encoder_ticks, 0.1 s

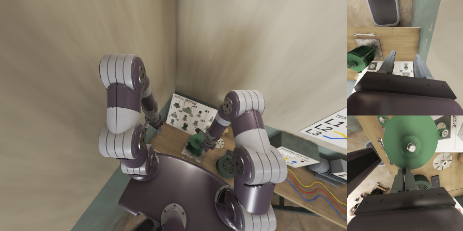R joints -25 40 21 119 66 0 65, 326 -64 187, 0 0 -100, 96 -27 0, 9. L joints 18 3 34 128 0 15 -34, 284 264 298, 0 0 -100, 28 96 0, 50. Torso joints 909. Base. Camera 9 28 953, 52 22 -83, 38 -92 0
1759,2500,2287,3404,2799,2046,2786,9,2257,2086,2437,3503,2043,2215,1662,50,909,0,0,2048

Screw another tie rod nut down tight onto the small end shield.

1758,2501,2284,3407,2811,2046,2798,0,2257,2086,2437,3504,2043,2215,1662,50,909,0,0,2048
